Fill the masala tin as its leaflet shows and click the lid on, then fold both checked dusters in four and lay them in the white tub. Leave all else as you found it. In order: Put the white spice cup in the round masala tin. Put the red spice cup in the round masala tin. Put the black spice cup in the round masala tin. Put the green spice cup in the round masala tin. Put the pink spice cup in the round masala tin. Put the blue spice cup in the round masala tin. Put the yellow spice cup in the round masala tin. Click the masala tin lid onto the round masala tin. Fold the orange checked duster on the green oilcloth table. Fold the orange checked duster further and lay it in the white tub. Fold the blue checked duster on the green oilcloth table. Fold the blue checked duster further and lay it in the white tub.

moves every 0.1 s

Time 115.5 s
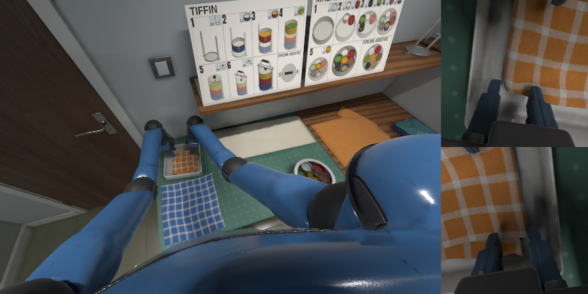C556 R459696376480598498483499599032e515629311 L433696371514599504517502401032e437628291

R500478498509500501500 L501479498509500502500
R502478491513500502500 L502478492512500502500
R502478486515500503500 L502478486514500502500
R503481483515500502500 L502482483515500502500
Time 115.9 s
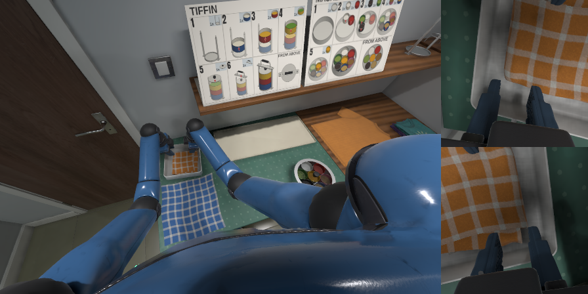C556 R460687372477596517483479596032e521639300 L433687367511597523516521404032e439639278

R503485483514500502500 L503485483515500502500
R502489486512500502500 L503489486512500502500
R501492490509500502500 L502492490509500502500
R501496495 L501495495505500501500
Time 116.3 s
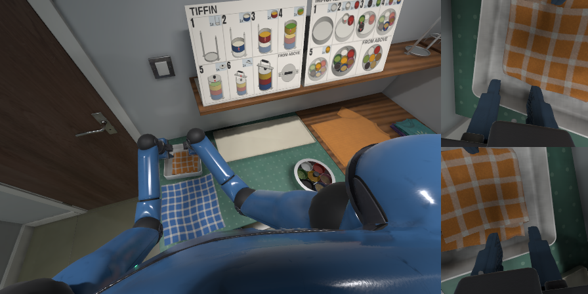C556 R461682366474591532484463592032e526646289 L434682362508592538516537408032e441647263

R500499498501500500500
R500501500
hold
hold
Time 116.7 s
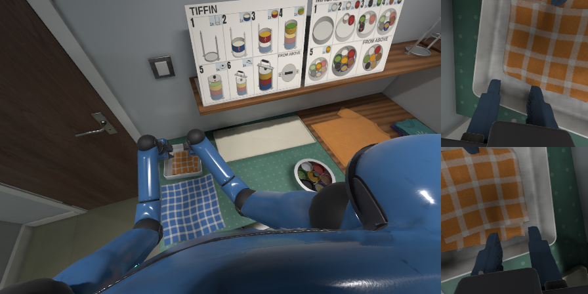C556 R461682366474591532484463592032e527646287 L434682361508592539516537408032e442647262

hold
L500499499
hold
hold
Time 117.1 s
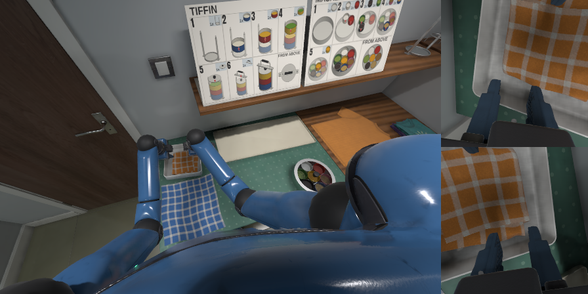C556 R461682366474591532484463592032e527646288 L434682361508592539516537408032e442647262

R502497488502500500500 L502497484502500500500
R504494475504500501500 L505493468505500501500
R506491465506500501500 L506491457507500501500
R509490461507501501538 L504491453507498501538
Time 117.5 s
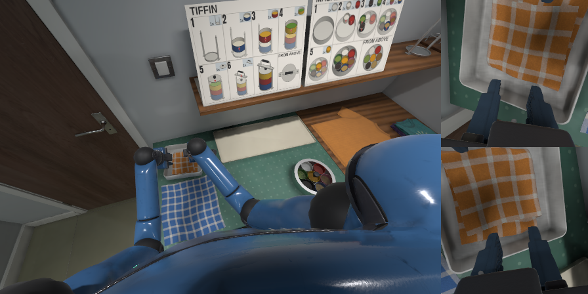C556 R463679355473588539485457589032e531650279 L436679347507589546515544412032e444652248

R516494466504505502500 L499496460504490498500
R524499474500510502500 L494501471500481495500
R532504485496516503500 L491505478496476493500
R537506493493520503500 L489506480495474492500
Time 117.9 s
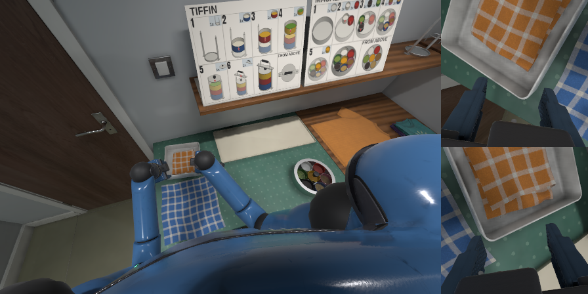C556 R475679345477588542503458590070e542653268 L434680334500589546544541420068e446654234

R540507496492522503500 L487506480495473492500
R541507496492523504500 L486507479495473492500
R542507496492523504500 L486507479495473493500
R542508496492522503500 L487507479495473493500
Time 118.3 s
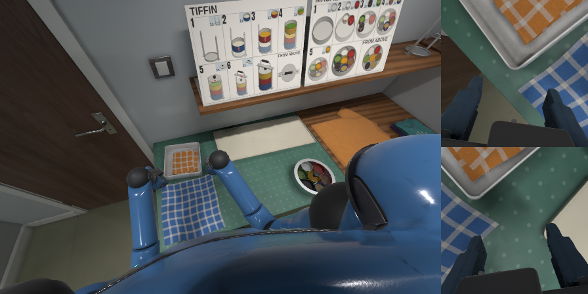C556 R493682343486592537537470588070e548654263 L427683325493592538577529443070e447654229

R542508496492522503500 L487507479496473492500
R541507496492523503500 L487507479495473492500
R541508496492523503500 L487507479495473492500
R541507496492522503500 L487507479495473492500
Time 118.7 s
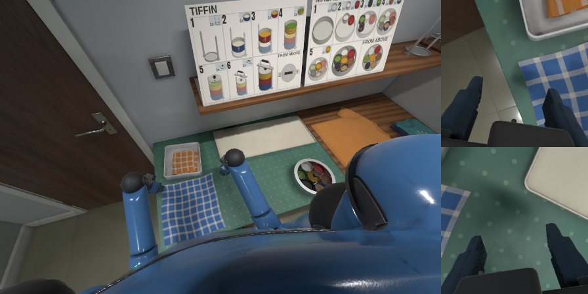C556 R512686342492595529567483573070e551654257 L422686315491596528597515479070e448654226

R541507496492522503500 L487507479495473493500
R540507496492522503500 L488506480495474493500
R539507496492521503500 L488506480495474492500
R536507496493519503500 L489507481496475493500
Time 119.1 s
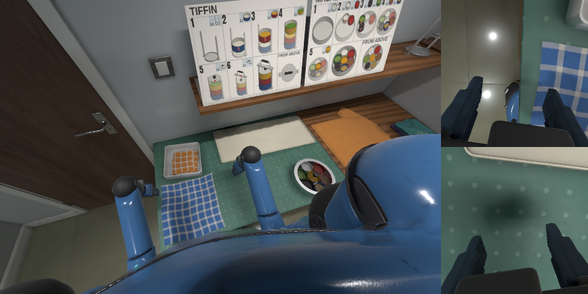C556 R529689340495598519587495549070e552654254 L416689307494598518598503519070e448654225

R528505497494516502500 L491506484497480495500
R520503498496511501500 L494503488497486496500
R511501499498506500500 L497501494498492498500
hold
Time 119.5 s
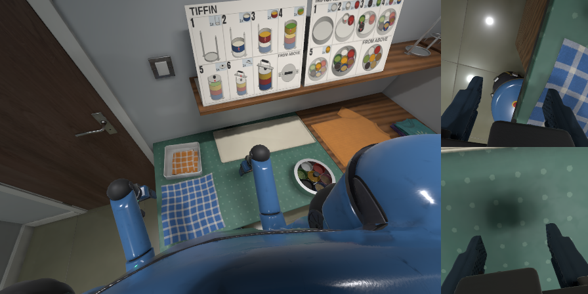C556 R537690339495599515593499535070e551654254 L414690302495599514593499537070e449654224

hold
hold
hold
hold
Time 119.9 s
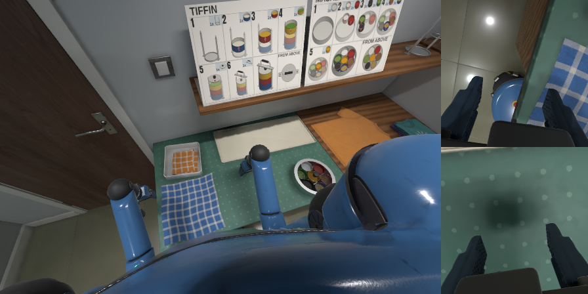C556 R537690339496599515593499536070e551654254 L414690302495599514593499536070e449654224

R500496500e500495500 L500495500e500495500
R500488500e500488500 L500488500e500488500
R500481500e500482500 L500481500e500482500
R500475500e500480501 L500475500e499480501
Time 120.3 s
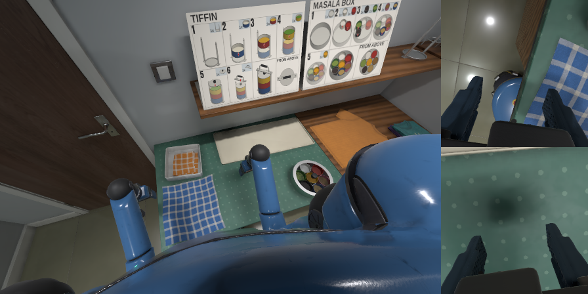C556 R537690339496599515593499536070e551655254 L414689302495599514593499536070e449655224

R500474500e500479502 L500474500e499479502
R500477500e500479501 L500478500e500479501
R500480500e500479500 L500480500e500479500
R500480500e500480500 L500480500e500480500
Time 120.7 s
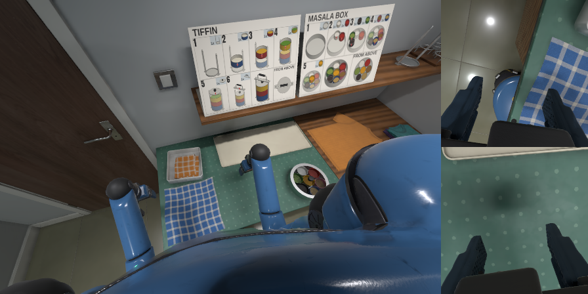C556 R537689339496599515593499536070e551655255 L414689302495599514593499536070e449655225

R500481500e500480500 L500481500e500480500
R500483500e500480499 L500483500e501480499
R500490500e500483498 L500489500e501483498
hold
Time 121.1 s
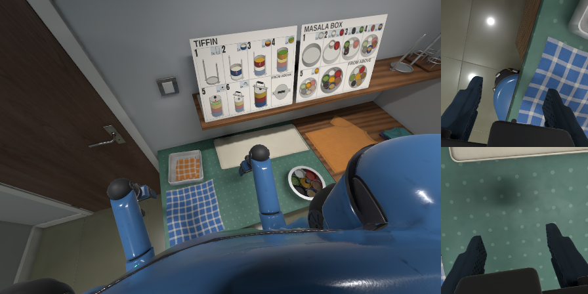C556 R537691339496599515593499536070e551654255 L414690303495599514593499536070e449654224

hold
R500499500
L500499500
hold
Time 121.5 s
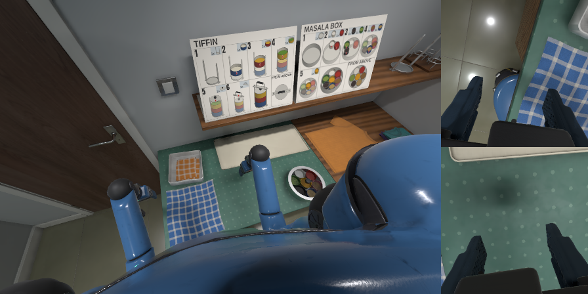C556 R537691339496599515593499536070e551654254 L414690302495599514593499536070e449654224

B499502499
B495507495
B490515489
B485523484
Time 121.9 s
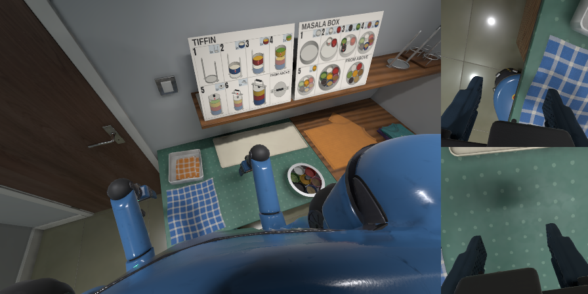C557 R536691339495599514593499536070e551654254 L414690302495599514593500536070e449654224

B481530479
B478535475
B477538473
B476538473
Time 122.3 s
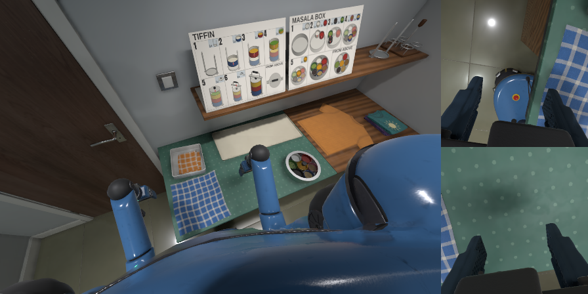C556 R537690340496599515593499536070e552654258 L414690303495599514593499536070e451654226

B477536474
B480532477
B483527481
B487520485
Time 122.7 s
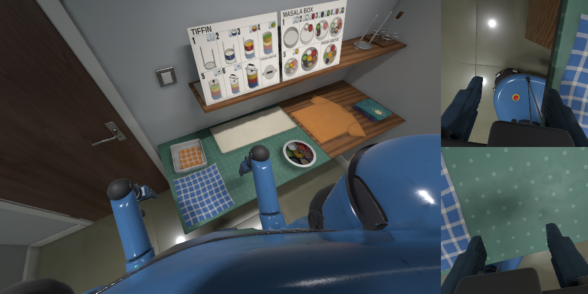C556 R537690340496599515593499536070e552654257 L414690303495599514593499536070e450654226

B492512491
hold
hold
R491505493499500500500 L513503513499500500500 B500500500
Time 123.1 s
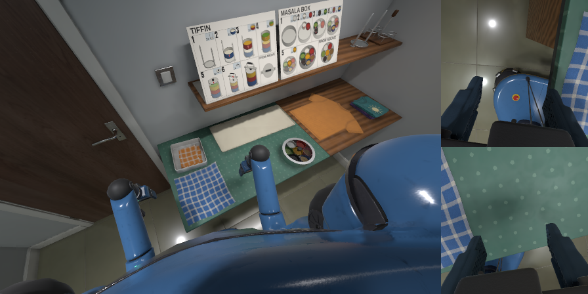C556 R536691339496599515593499536070e551654254 L415690303495599514593499536070e449654224

R478507481498499500500 L523507523498499499500
R469508472497499499500 L529509529497499499500
R464509468497499499500 L532510533497499499500
R463510468497498499500 L535510536498499499500
